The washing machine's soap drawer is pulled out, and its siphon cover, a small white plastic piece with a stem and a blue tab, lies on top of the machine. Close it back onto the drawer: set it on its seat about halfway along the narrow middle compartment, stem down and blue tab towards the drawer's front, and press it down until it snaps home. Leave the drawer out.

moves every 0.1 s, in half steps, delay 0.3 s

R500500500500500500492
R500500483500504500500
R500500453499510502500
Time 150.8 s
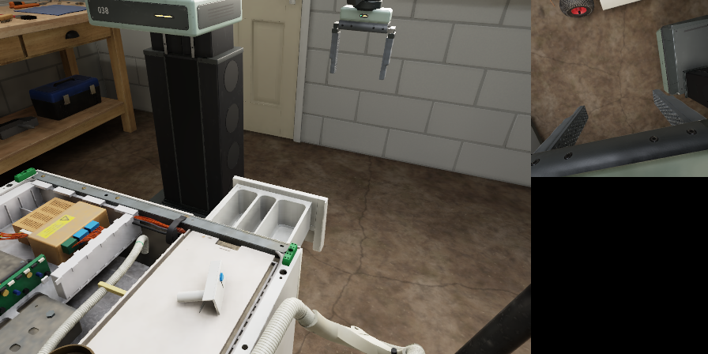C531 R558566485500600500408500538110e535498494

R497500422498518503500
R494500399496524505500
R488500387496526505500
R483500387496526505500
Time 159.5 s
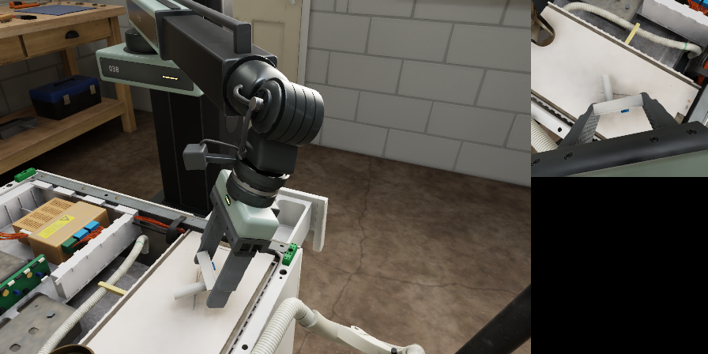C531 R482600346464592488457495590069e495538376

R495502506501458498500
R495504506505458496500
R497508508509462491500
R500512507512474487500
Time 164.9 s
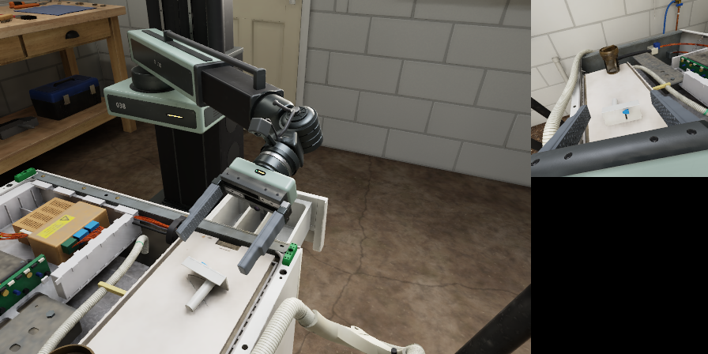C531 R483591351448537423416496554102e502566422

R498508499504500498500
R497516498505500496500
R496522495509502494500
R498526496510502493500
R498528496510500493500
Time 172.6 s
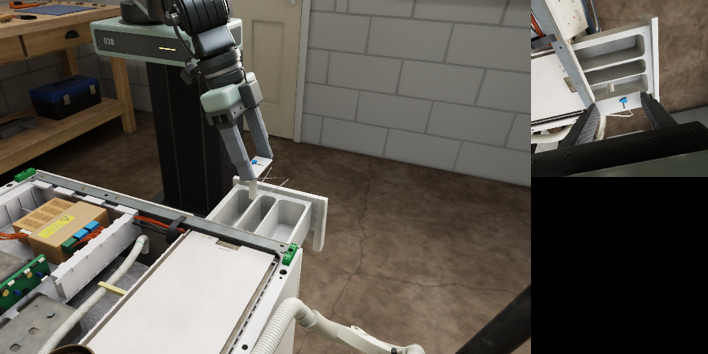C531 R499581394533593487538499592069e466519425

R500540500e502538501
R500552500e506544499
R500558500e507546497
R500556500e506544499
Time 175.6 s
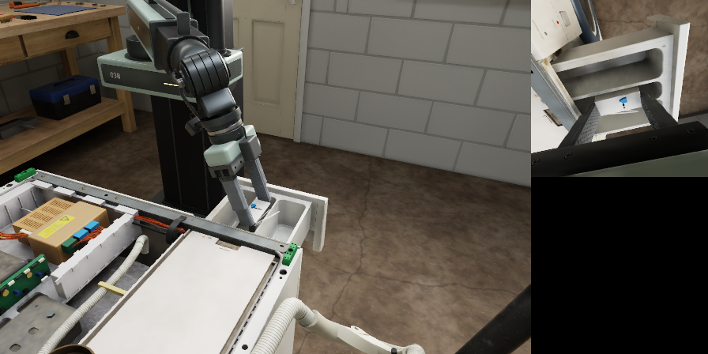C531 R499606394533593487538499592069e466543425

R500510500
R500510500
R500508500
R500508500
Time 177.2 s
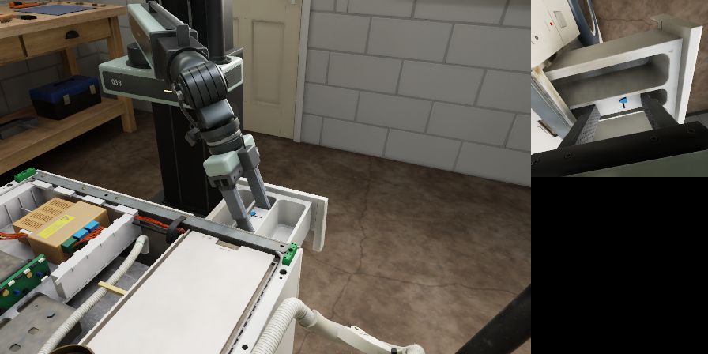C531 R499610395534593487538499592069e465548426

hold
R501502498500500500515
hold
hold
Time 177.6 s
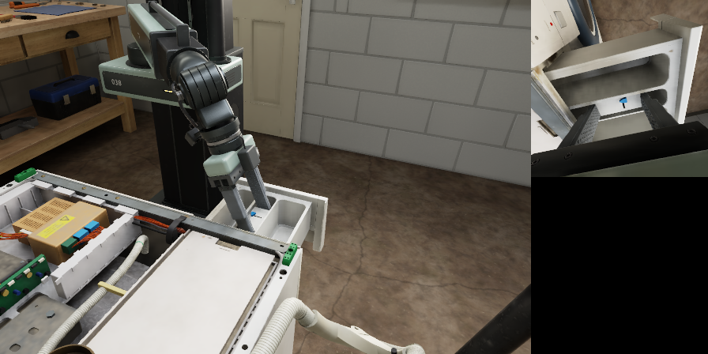C531 R499610394534593487538499592069e465548426

hold
hold
hold
hold
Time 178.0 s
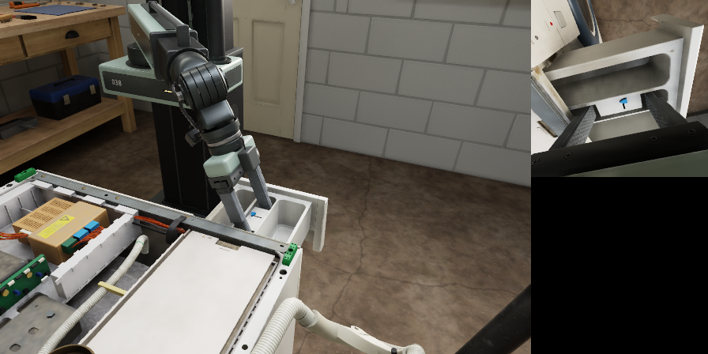C531 R499611394534593487538499592084e465548425

hold
R500498500
R500490500e499490502
R500474500e500474500
R499456502e496462502
R499446502e495456504
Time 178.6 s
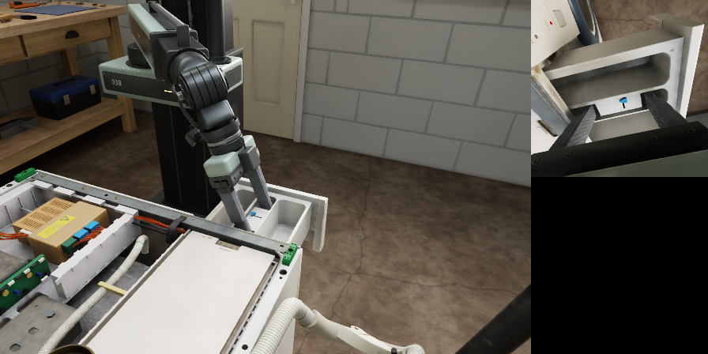C531 R499610394534593487538499592084e465547426

R500442500e492456504
R500444500e496456502
R500446500e497456500
R500448500e500456500
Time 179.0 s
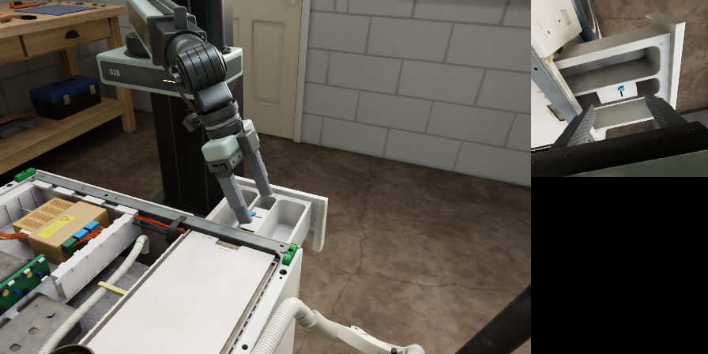C531 R499600394536592486538499592084e464538426

R500458500e507456497
R500474500e507470497
hold
hold
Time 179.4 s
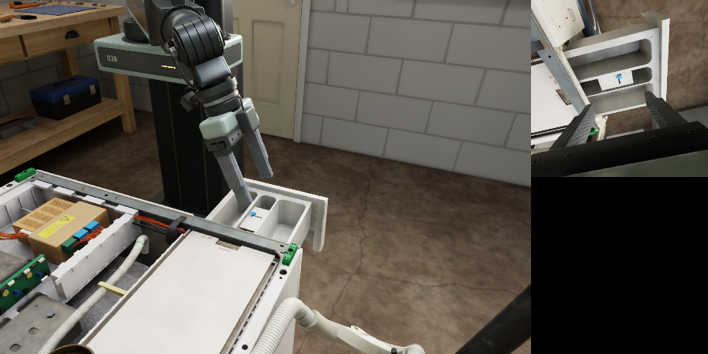C531 R499590394535593487538499592084e465528426

hold
hold
hold
hold
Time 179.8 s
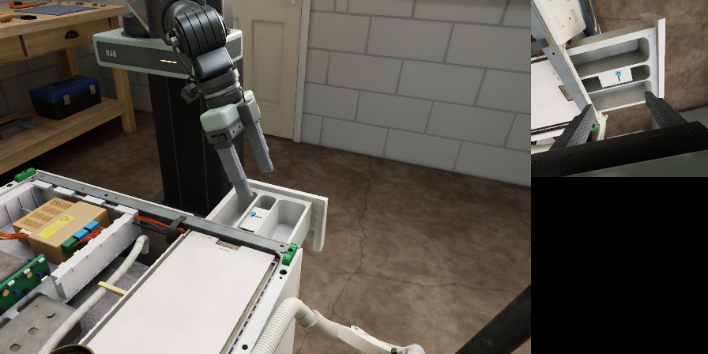C531 R499589394534593487538499592084e465527426

hold
hold
hold
hold
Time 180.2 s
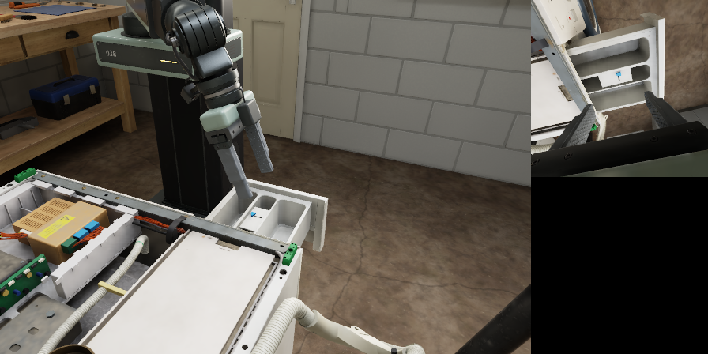C531 R499589394534593487538499592084e465527426

hold
hold
hold
hold
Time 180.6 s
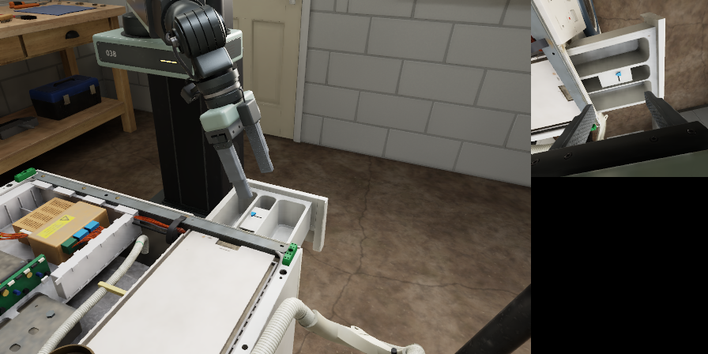C531 R499589394534593487538499592084e465527426

done
